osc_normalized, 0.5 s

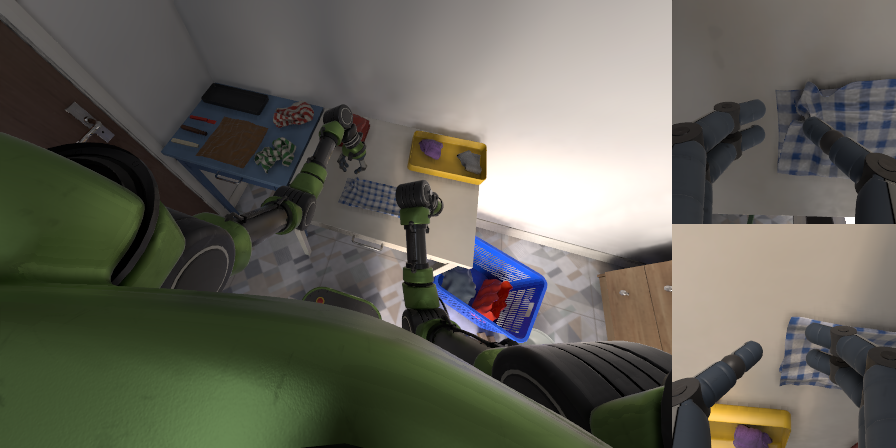R 512 -153 869, 21 0 -98, -26 97 -5, 34, tips 0 -26 145, 12 25 147, -12 25 146. L 652 136 849, 0 4 -100, -11 -99 -4, 29, tips 0 24 145, 12 -23 146, -12 -22 147. Base. Camera 90 18 1610, 37 12 -92, 31 -95 0

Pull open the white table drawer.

[-0.089, 0.062, 0.007, 0.134, -0.263, -0.359, 0.46, 0.000, 0.000, 0.000, 0.000, 0.000, 0.000, 0.000, 0.000, 0.000, 0.000, 0.000, 0.000, 0.000, 0.000, 0.000, 0.53, 0.000, 0.000, 0.000, 0.000, 0.000, 0.000, 0.000, 0.000, 0.000, 0.000, 0.000, 0.000]
